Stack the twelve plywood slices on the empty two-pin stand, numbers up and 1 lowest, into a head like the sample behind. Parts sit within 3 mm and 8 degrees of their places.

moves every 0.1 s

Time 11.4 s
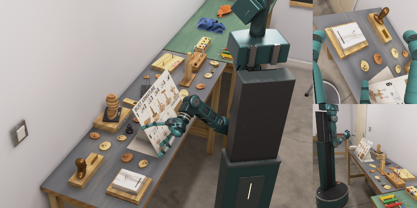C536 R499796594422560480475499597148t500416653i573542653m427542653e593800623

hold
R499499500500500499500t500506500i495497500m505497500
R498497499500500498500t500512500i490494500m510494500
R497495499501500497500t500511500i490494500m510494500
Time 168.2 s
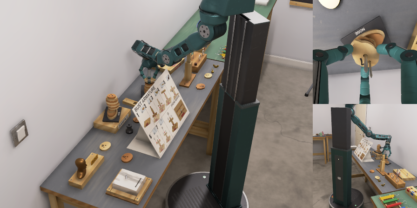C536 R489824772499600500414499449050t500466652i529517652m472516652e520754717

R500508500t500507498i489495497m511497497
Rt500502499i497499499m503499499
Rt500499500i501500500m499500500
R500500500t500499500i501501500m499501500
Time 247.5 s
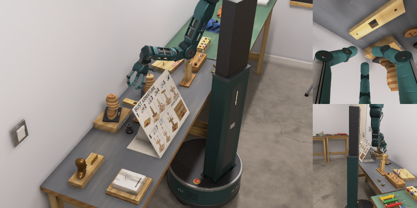C536 R466817741461590481487474404034t500474652i522513652m478512652e544773769

R489517479483530497500
R491515480483529496500
R493512480484529494500
R495510481484529493500
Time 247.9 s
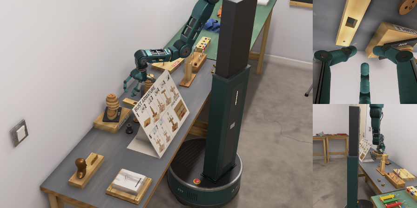C536 R463823732457588477449456426036t500473652i523513652m477513653e536769766

R496508481484529492500
R498507482484529491500
R499505483485529490500
R501503483486528490500
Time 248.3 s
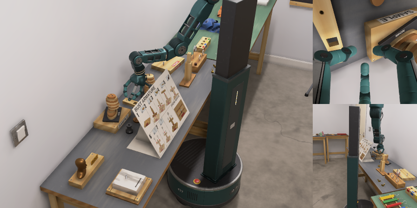C536 R462826725459588476419453465036t500473652i523513652m477513653e530765764

R502501483486528489500
R503500483486529489500
R504500484487529488500
R505500484488529488500
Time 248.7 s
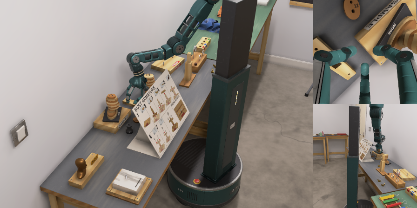C536 R464826718463590475407465509036t500473652i523513652m477513653e527763763

R505499484488529487500
R506499484489529487500
R506499484490529487500
R507500484490529486500
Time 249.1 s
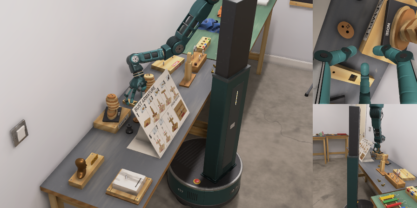C536 R466826711470592476415486551036t500473652i523513652m477513653e527763763

R507501484491529486500
R507502485492530486500
R507503485493530486500
R507505485494530486500
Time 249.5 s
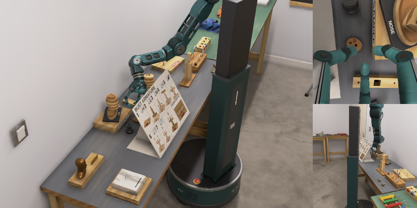C536 R469827704479595477444508582036t500473652i523513652m477513653e529764763

R507507485495529486500
R506510486496527486500
R505511487497523488500
R504511491498517492500
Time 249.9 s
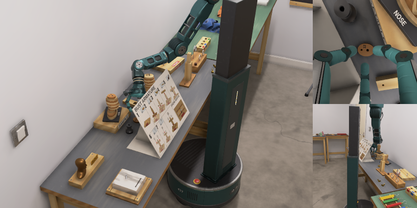C536 R472831699489597478479520596036t500473652i523513652m477513653e530764761

R503509494499512495500
R502505497
hold
R500500500500500500500
hold
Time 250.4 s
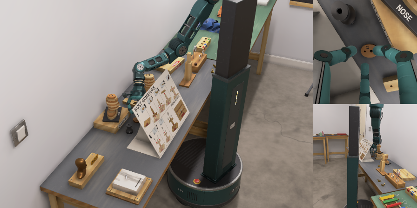C536 R473833698490597478487521597036t500473652i523513652m477513653e530764761

hold
R500507500t500502500i498499500m503498500
R500514500t500508500i493496500m507496500
R501518500t500504500i497498500m502499500
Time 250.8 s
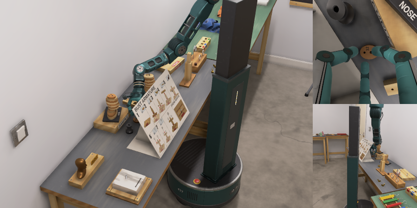C536 R473837698491597478487520597027t500478652i519511653m481511653e529763760

R500518500499499501500t500504499i494496498m506497498
R500515500t500502500i498499500m502499500
R500511501t500504500i496498500m504498500
R500507500m503498501
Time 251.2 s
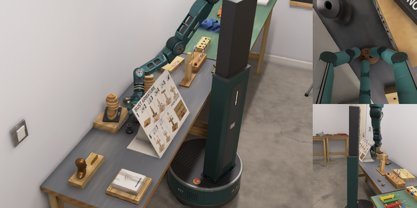C536 R472842697490597477486521597018t500482652i516509652m487508651e527761758

R501507501t500501500i499499500m501500500
Rt500505498i494496497m503498499
R501505501t500509496i489494494m508496496
R505505505t500510496i487493494m510495495
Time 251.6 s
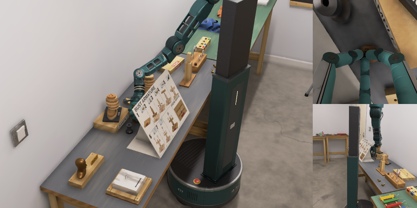C536 R473843698490597477486521597002t500489649i508505649m494504648e526760758

R508503509
R514501513t500502499i495497498m504498498
R516501515t500494504i506504504m492504505
R515501513
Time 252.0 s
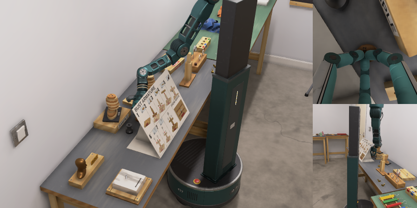C536 R477843703490597477486522597004t500488651i509505650m494504648e533767763

R511500510t500492503i508505503m489506505
R507496506t500494500i508504501m487507504
R502489503t500498500i504502501m488507505
R501482501t500495500i506503500m485509503
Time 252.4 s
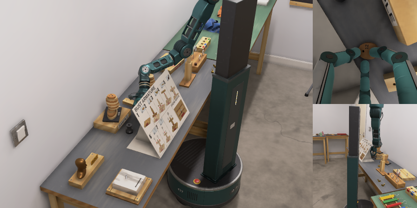C536 R479840705490597477486521597023t500481652i517510652m482511653e538770766

R500478500t500497500i502501500m495503501
R501480501t500492500i506504500m496502499
R501485500i505503500
R500492500t500495500
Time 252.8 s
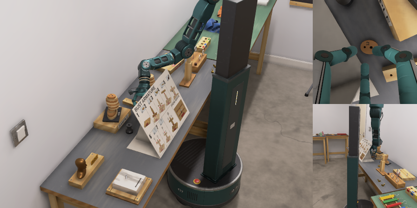C536 R480833705490597477486521597037t500473653i522513652m476514653e540771767

hold
hold
hold
R497495505503500498500t500498500i503502500m498501500
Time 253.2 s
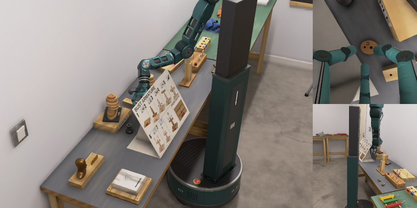C536 R480833705490597478486521597039t500472652i524514652m476514653e540771767

R494490510506500497500t500494500i506503500m495503500
R491486510510499496500
R491489507513499494500
R494499496513500494500t500499500
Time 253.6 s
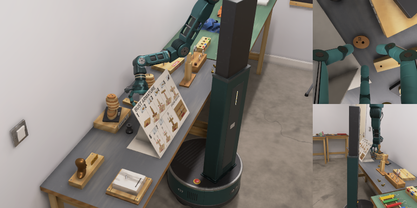C536 R476828709497600492487507599050t500466653i529517652m471517653e534767764

R500510487510502495500
R503516486506502497500
R502514491503501499500
R501509496
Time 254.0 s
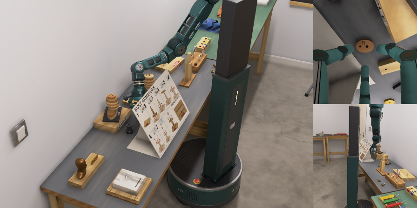C536 R477834704501600501489500599051t500466653i529517652m471517653e528762757

hold
hold
hold
R501508500500500501500
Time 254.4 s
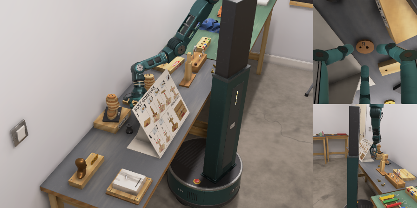C536 R477834704501600500489500599051t500466653i529517652m471517653e528761757

R501516500
R501522501
R499521500499500501500t500503500i498499500m503498500
R499518500t500503499i497498499m504498499
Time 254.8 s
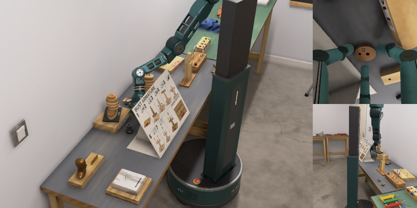C536 R477843704500600500489500599048t500468652i528516652m472516653e526759755

R499512500t500506498i492496498m508495497
R500506500t500501500i499500500m501499500
Rt500503500i496498499m504497499
Rt500507498i492496497m508495497
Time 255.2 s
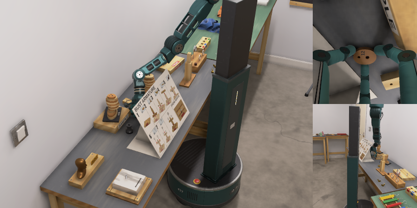C536 R477845704499600500489500599039t500471652i524514651m477513651e524757754

Rt500509497i489494496m511494496
Rt500509497i490494496m511494496
R499499500
R500495500
R500489500i490494496m511494495
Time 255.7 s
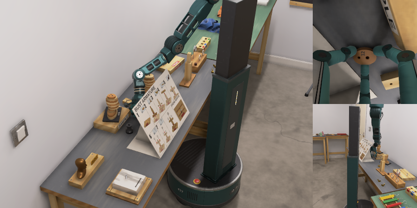C536 R477845704499600500489500599036t500473651i523513651m478513651e525758755

R501484500
R500481500
R500484501
R500489501
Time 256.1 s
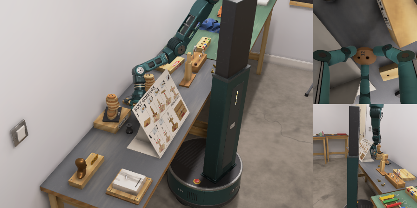C536 R477838704499600499489500599036t500473651i523513651m478513651e528761757

R500495500
hold
hold
hold
